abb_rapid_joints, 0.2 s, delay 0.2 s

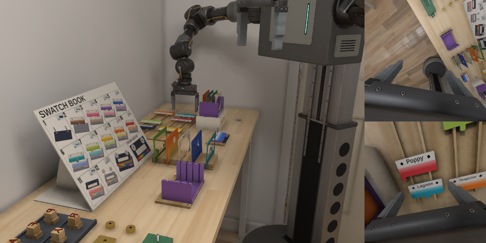R joints 81 76 -124 114 -51 -18 -102, 310 -492 57, 0 0 -100, 69 -72 0, 110. L joints 135 32 -133 89 -75 37 138, 550 349 440, 0 0 -100, 0 -100 0, 110. Torso joints 857. Base. Camera 1027 947 494, -42 -86 -30, -90 44 0
T_ROB_R: MoveAbsJ [81.3,76.4,-124.1,114.4,-50.7,-18.1,-101.7], vmax, fine, tool0;
T_ROB_R: g_MoveTo 109.6;
T_ROB_L: MoveAbsJ [134.7,32.4,-133.3,89.5,-75.0,36.6,137.7], vmax, fine, tool0;
T_ROB_L: g_MoveTo 110.0;
Set_torso [856.7];
Set_base [0.0,0.0,0.0];

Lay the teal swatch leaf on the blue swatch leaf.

T_ROB_R: MoveAbsJ [78.1,77.0,-121.3,113.7,-50.6,-18.1,-103.8], vmax, fine, tool0;
T_ROB_L: MoveAbsJ [134.7,32.4,-133.2,89.5,-75.0,36.6,137.7], vmax, fine, tool0;
